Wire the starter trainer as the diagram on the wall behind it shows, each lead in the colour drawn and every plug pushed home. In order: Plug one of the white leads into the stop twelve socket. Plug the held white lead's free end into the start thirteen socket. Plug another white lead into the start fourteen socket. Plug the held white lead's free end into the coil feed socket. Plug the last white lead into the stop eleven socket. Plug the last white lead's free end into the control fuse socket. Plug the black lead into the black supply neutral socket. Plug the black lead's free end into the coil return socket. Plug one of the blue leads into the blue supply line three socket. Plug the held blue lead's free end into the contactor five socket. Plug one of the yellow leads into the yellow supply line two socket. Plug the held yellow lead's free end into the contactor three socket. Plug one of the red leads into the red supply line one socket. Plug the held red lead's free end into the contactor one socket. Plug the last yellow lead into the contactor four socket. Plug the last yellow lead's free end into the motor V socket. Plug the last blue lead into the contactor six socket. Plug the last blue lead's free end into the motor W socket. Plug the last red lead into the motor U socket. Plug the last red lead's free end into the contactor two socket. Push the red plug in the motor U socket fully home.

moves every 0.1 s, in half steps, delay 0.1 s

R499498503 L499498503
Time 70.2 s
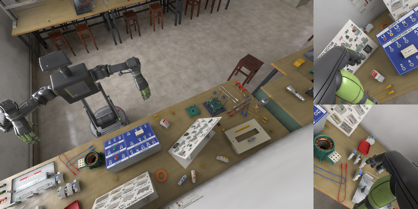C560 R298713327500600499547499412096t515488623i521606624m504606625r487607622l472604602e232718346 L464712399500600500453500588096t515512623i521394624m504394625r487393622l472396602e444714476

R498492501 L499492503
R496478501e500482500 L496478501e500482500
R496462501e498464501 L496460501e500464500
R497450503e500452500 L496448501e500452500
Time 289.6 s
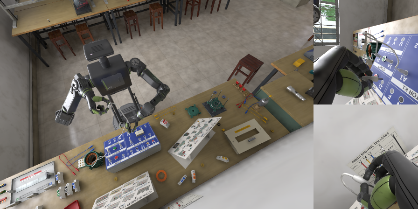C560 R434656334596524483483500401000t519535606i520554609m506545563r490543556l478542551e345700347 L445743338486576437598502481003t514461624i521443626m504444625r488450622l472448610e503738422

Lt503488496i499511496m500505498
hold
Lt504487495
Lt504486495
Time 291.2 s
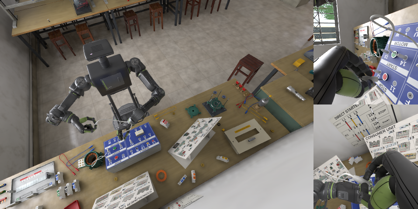C560 R398702330584545532526518405000t519535606i520554609m506545563r490543556l478542551e300731365 L429745323489572431598498481003t514462624i521443626m504444625r488450622l472448610e490736409

R441598492497482499500 L476524464490498497500
R444602493495484498500 L481532467490500497500
R444604493492486497500 L486536469491500499500
R445604495489490498500e471544560 L493538471491498499500
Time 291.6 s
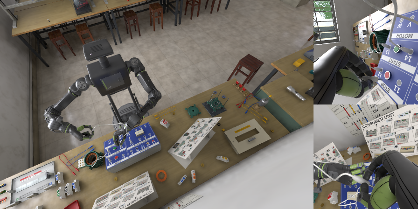C560 R385724329580544541539515409000t519535606i520554609m506545563r490543556l478542551e287737379 L424751315490567427598495482003t514462624i521443626m504444625r488450622l472448610e484739406

R447606496487492499500 L499540475490498497500
R451608499487492499500 L501538480
R452608499485494499500t501510495i502489492 L503530486496500500500
R454608498482496503500 L505524490
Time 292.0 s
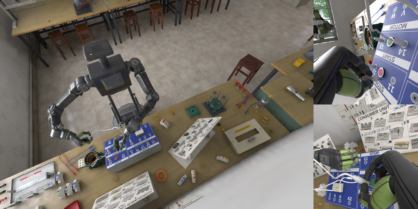C560 R374747328578546542545506411000t519535606i520554609m506545563r490543556l478542551e286751391 L424759309491564424598493483003t514462624i521443626m504444625r488450622l472448610e481743406

R459600498480498503500 L504520494
R475562501 L503510497t505486495
R493522503
hold
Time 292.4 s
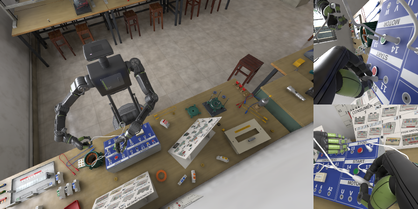C560 R366764327577551538546497411000t519534607i519554608m506545563r490543556l478542551e288758397 L424763307491563423598493483003t515462624i521443626m504445625r488450622l472448610e479744406

L503496503
R501496504498500501500
hold
L501496504
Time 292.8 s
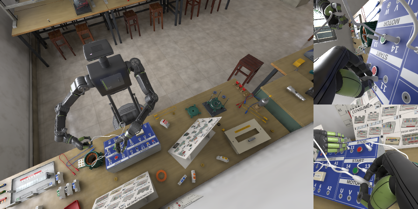C560 R366764327577551538546497411000t519534607i519554608m506545563r490543556l478542551e288758397 L424763307491563423598493483003t516462624i521443626m504445625r488450622l472448610e480744406

L503496503
L503496503
hold
Rt500511495 Lt502486495i499511496
hold
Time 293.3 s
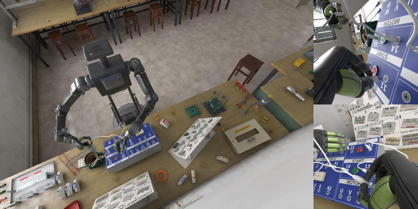C560 R366764327577551538546497411000t519534607i519554608m506545563r490543556l478542551e288758397 L425763307491563423598493483003t516462624i521443626m504445625r488450622l472448610e480744406

L499500503499498496500
L494506502500496489500
L494508500499494487500
L498504501
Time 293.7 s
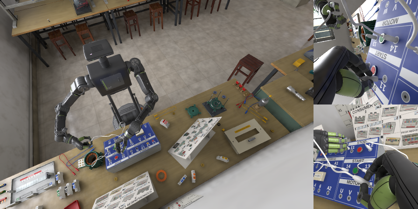C560 R366764327577551538546497411000t519534607i519554608m506545563r490543556l478542551e288758397 L424764307496564423598488485003t515462624i521443626m504445625r488450622l472448610e479743405

L501504502
L503504501
L503502501
hold
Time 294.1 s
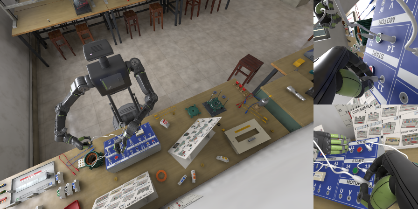C560 R366764327577551538546497411000t519534607i519554608m506545563r490543556l478542551e288758397 L424765307498563423598486486003t515462624i521443626m504445625r488450622l472448610e479743405

hold
L504504499501500502500
L507512497501500504500
Rt499511494 L509518495
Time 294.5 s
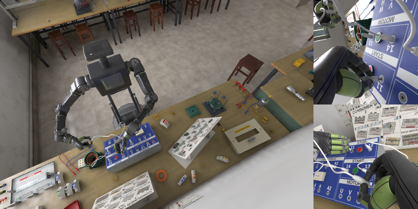C560 R366764327577551538546497411000t519534607i519554608m506545563r490543556l478542551e288758397 L424766306497564423598487486003t515462624i521443626m504445625r488450622l472448610e478744405

L511522494t503485495i499512495
L510520492500500500500t503483494i499513495m501505498
L511522494t504481492i499514494
L511522494t505481493
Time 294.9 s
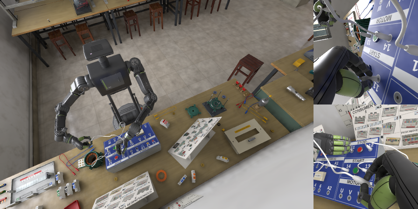C560 R366764328577551538546497411000t518534607i519554608m506545563r490543556l478542551e288758397 L425768306496563423598488485002t514461624i521444625m504445625r488450622l472448610e477744405

L512522493m500506497
L511516489m500507496
L514514491
L511516494
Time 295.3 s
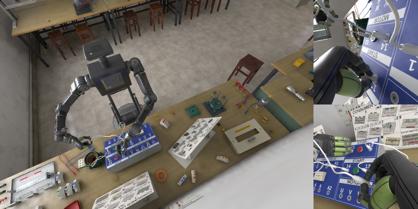C560 R366764328577551538546496411000t518534606i519554608m506545563r490543556l478542551e288758397 L425769305496563423598488485002t513460624i522443625m504444625r488450622l472448610e477745405

L507520495
L509522495
L511518494
L506506498t507483494
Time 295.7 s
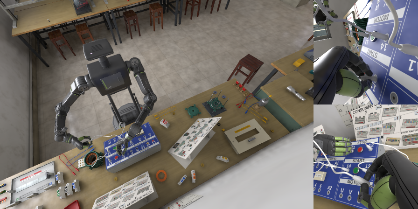C560 R366764328577551538546496411000t518535606i519554608m506545563r490543556l478542551e288758397 L425770305496563422598488485002t513460624i522443625m504444625r488450622l472448610e477745405

L501496502
L499496503
hold
hold
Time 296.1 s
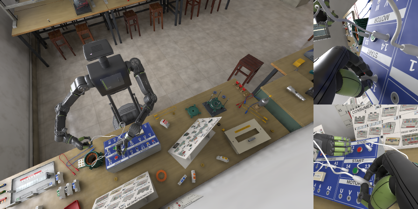C560 R367765327577551538546497411000t518535606i519554608m506545563r490543556l478542551e288758397 L425769305497564423598488486002t514461624i522444625m504444625r488450622l472448610e477745405

hold
Lt506485494i498513495
Lt506488496i498511496m501506497
Lt503494498i499506498m500503499
Lt500499500i501500500m499500500
Lt500502500i501498500m500498500r500498500l500498500
Lt500504500i501496500m500496500r500495500l500495500
